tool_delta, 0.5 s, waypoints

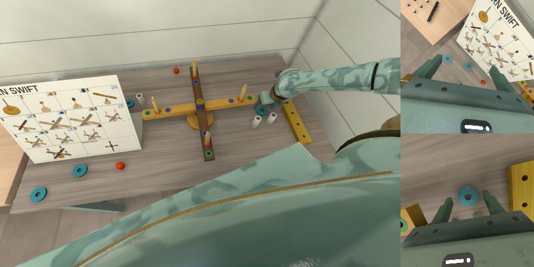R 291 599 453, -4 96 26, 99 0 14, 70. L -501 305 134, -35 86 36, 73 1 69, 110. Base. Camera 638, 0 89 47, 100 0 0

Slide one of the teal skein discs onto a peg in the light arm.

R493501522501499500500 L500500500 B500500500
